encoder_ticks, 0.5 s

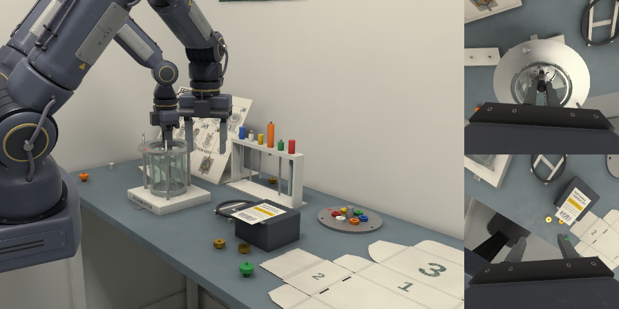R joints -8 36 16 98 -33 60 -9, 461 -93 1003, 0 0 -100, 77 -64 0, 65. L joints -6 41 -10 97 -20 43 5, 491 223 916, 1 0 -100, -13 -99 0, 17. Torso joints 567. Base. Camera -10 -1057 1290, 47 84 -27, 87 -49 0
1961,2459,2229,3159,1672,2727,1947,65,1985,2510,1933,3155,1822,2539,2104,17,567,0,0,2048

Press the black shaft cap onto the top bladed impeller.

1961,2460,2230,3155,1673,2731,1946,65,1992,2530,1931,3154,1820,2521,2104,0,566,0,0,2048
